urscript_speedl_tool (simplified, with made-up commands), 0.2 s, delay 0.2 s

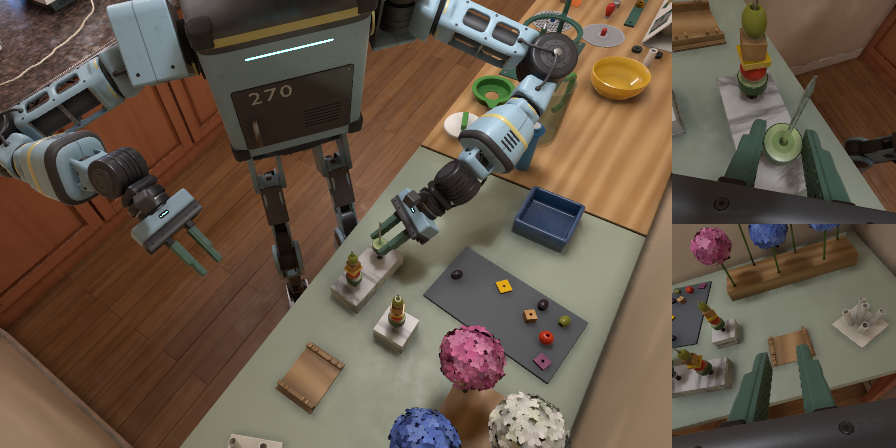R -269 681 434, 64 58 -51, -63 0 -78, 24. L 35 872 591, -76 60 -26, -33 0 95, 33. Base. Camera 972, -6 80 59, 100 7 0

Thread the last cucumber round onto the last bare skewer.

right: speedl(in_tool([0.000, 0.000, 0.000, 0.00, 0.00, 0.00]), a=5)
right: rq_move(200)
left: speedl(in_tool([-0.005, 0.000, 0.004, -0.02, 0.00, 0.00]), a=5)
left: rq_move(147)
set_base([0.000, 0.000, 0.00])
